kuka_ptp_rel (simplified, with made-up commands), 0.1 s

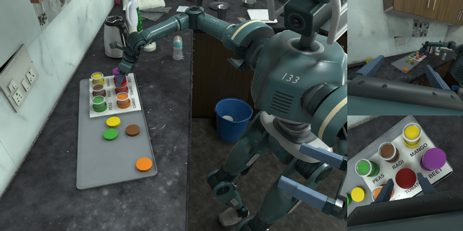R joints 80 84 -85 99 -112 70 54, 471 -526 945, 35 -24 -90, -56 -83 1, 64. L joints 19 48 42 118 -57 86 -30, 346 316 1240, 47 -88 -7, -88 -45 -16, 110. Torso joints 387. Base. Camera 682 512 1652, -30 -68 -67, -91 42 -1

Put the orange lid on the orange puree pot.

R: PTP_REL {A1 0.75, A2 -0.22, A3 1.17, A4 2.90, A5 0.58, A6 2.60, A7 1.19}
